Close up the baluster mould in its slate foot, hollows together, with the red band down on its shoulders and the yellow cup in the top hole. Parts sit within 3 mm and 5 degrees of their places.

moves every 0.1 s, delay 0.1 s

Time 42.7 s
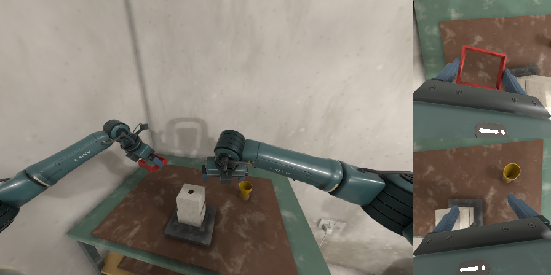C525 R514587346500587549600501499110e579549289 L441587374525585545586501449089e385565292

R546510519502491500500e535514482 L541498467499492500500
R547511519502491499500e531510482 L541498467500492499500
R546512518501491499500 L541498466500492499500
R537520518501493500500 L541498466500492500500
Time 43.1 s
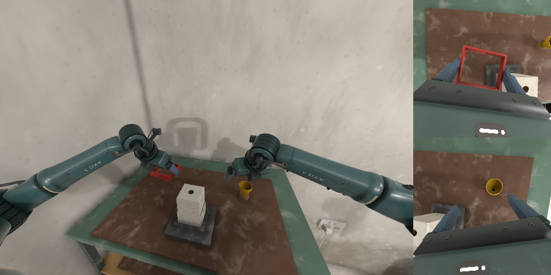C525 R534592354493586551599500513110e595555281 L459587360520586548592501460089e388567295

R525528517501495500500 L540498467500492500500
R512530513 L538498469500492500500
R503527508 L535498471500493499500
R499519504 L530501476500494499500e529501518
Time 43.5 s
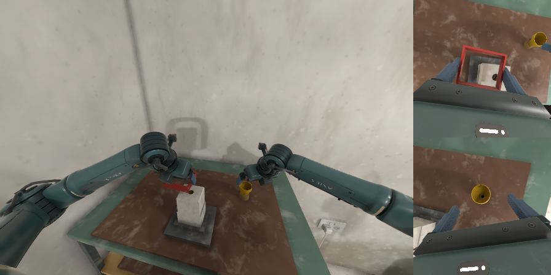C525 R544603360490586551598500519110e600560277 L477587346514585550596501472089e400571304

R499512503 L522504482499495500500e520495514
L511507490499497500500e507496506
R499502500 L503509497e499497500
L500506500e497498499
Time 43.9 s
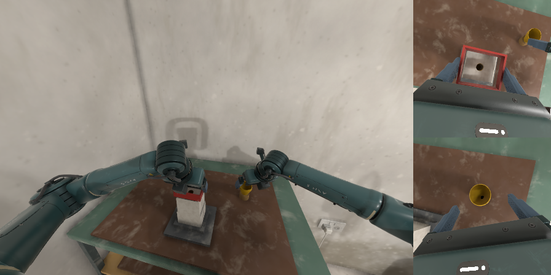C525 R543608362490586551598500519110e598563278 L485589339511586550597500478089e409570309

hold
hold
R500499500
hold
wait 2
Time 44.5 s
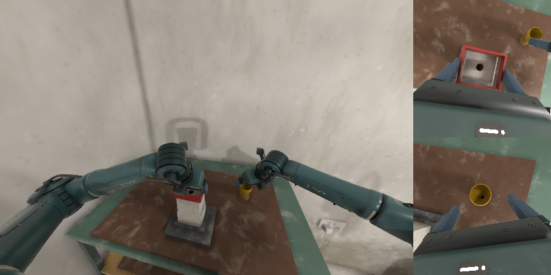C525 R543608362490586551598500519110e598563278 L485590340511586550597500477089e408570309

L499499502
L498500503500501499500
L498500503
L499501501
L501503500
